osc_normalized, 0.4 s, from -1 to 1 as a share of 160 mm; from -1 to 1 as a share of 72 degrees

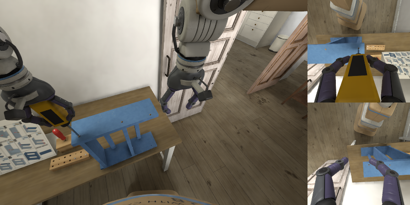R 334 -90 512, 0 0 -100, -25 97 0, 52, tips 0 -35 146, 0 34 147. L 312 279 494, 0 -2 -100, -36 93 -2, 34, tips 0 24 145, 0 -26 145. Base. Camera 90 -3 813, 66 -2 -75, -4 -100 0

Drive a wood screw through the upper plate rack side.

[0.000, 0.000, 0.000, 0.000, 0.000, 0.000, 0.17, 0.000, 0.000, 0.000, 0.000, 0.000, 0.000, 0.003, -0.005, -0.018, 0.000, 0.000, 0.000, 0.69, 0.000, 0.000, 0.000, 0.000, 0.000, 0.000, 0.000, 0.000, 0.000]
